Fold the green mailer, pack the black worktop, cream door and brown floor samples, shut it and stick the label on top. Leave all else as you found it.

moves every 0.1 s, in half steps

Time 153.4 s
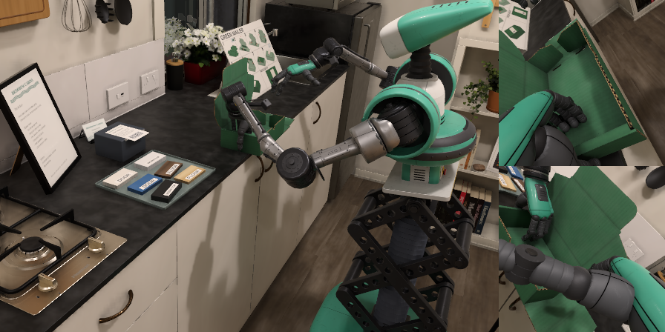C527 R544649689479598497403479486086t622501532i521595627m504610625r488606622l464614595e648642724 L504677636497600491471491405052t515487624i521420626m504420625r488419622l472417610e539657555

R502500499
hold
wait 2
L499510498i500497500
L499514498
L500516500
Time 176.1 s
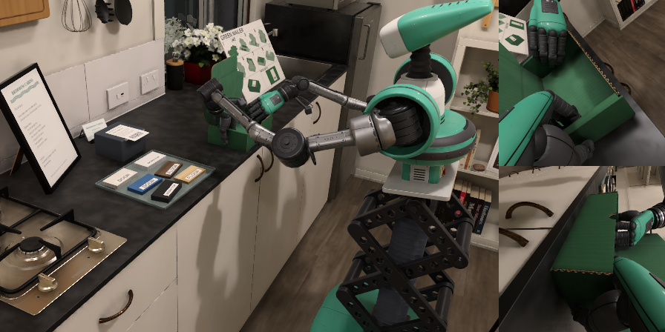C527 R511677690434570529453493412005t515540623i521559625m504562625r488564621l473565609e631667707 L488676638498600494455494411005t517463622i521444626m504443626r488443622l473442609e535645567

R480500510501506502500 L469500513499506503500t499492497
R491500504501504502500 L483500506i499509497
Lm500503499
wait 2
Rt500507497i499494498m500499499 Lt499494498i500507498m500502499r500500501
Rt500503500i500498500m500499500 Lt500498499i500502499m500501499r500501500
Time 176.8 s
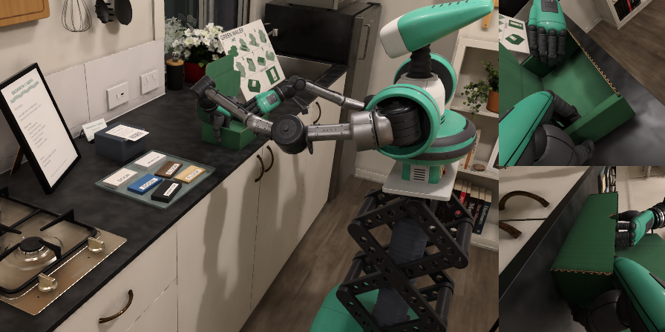C527 R509677691435569532450493414005t515540623i521559625m504562625r488564621l473565609e628667706 L484676640497600494453493412005t517464622i521443626m504443626r488443621l473442609e535640573

Rt500499500i500501500m500501500r500501500l500501500 Lt500501500i500499500m500499500r500499500l500499500
Rt500499500i500501500m500501500r500502500l500502500 Lt500501500i500499500m500499500l500498500
Rt500498500i500502500m500502500r500503500l500503500 Lt500502500i500498500m500498500r500498500l500497500
Rt500498500i500502500m500503500r500503500l500503500 Lt500503500i500498500m500498500r500497500l500497500
R500500500t500492500i500505500m500506500r500506500l500506500 L502498499t500507501i500493500m500493500r500492500l500493500
Rt500485501i500510500m500511500r500511500l500510500 Lt499513502i500486499m500487500r500488500l500491500
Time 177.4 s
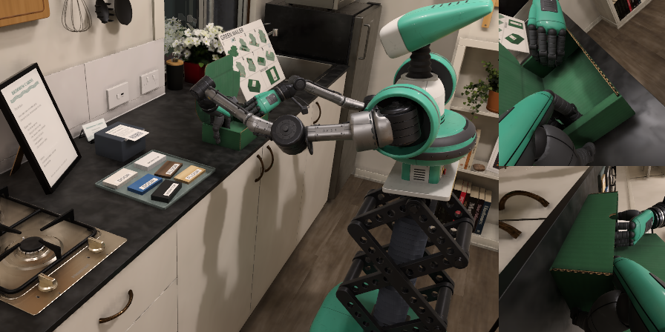C527 R509677691435569532450493414017t515534623i521564625m504567625r488569621l473571609e628667706 L484676640497600494453493412017t517469622i521437626m504437626r487437621l473436609e535640573

Rt500480501i500515500m500515500r500515500l500515500 Lt498519502i500483499m500487499r500484500l499484500
Rt500483501i500514500m500513501r500512500l500510500 Lt498517501i500485499m500486499r500489500l500485500
Rt500489500m500506500r500506500l500506500 Lt499510501m500490500r500490500
Rr499500500l500501500 Lt500503500r500494500l500494500
Rr500498500
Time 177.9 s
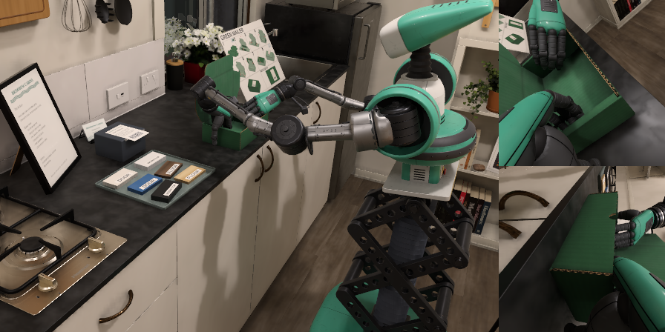C527 R509677691435569532450493414051t515514624i521580626m504580625r487582621l473583609e628667706 L484676640497600494453493412052t515487624i521420625m504420625r487420622l473418609e535640573

hold
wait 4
R500494500 L500494500
R500472500 L500472500
R501448502 L501448502
R501430502 L501432502
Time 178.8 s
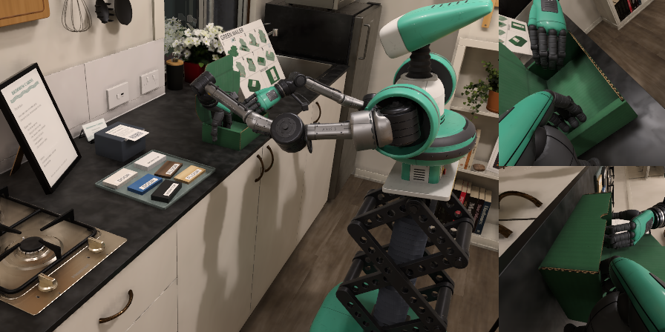C527 R508672691435569532450493414051t515514624i521580626m504580625r488581621l473583609e627666707 L484671640497600494453493412052t515487624i521420625m504420626r487419622l473417609e534638573

R502428499 L502428499
R503426501497500499500 L500428491
R509430505495500498500 L496434478
R529448517482502495500 L490458445502498499500
R547474528471502492500 L486484413
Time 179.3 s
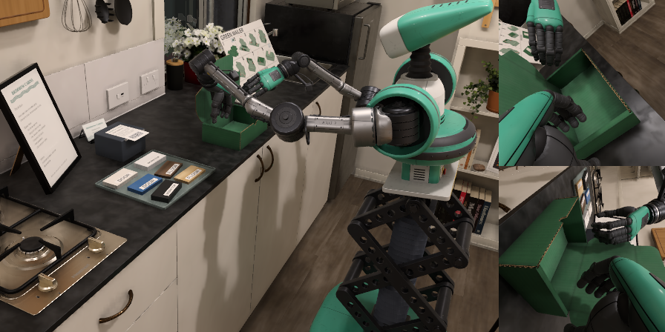C527 R511654693436572528450488414051t515514624i521580626m504580625r488581621l473583609e624660710 L483654635496600495453494412052t515487624i521420625m504420626r487419622l473417609e532631571

R554492533465502488500 L483502394502496499500
R555496535463502489500 L483506394504496498500
R557500534463502489500 L483508394
R558502536463502489500 L483506394501498497500e502504423
R558500536463502489500 L485504394501496497500e505494420
